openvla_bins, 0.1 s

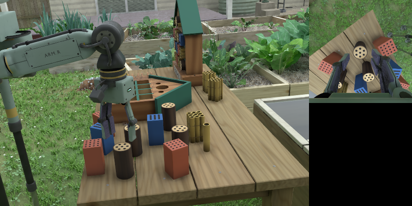R -89 75 836, 7 92 37, -88 -12 45, 60. Base. Camera 505, -7 -93 -37

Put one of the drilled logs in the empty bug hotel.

129 132 130 128 128 128 127 128 128 128
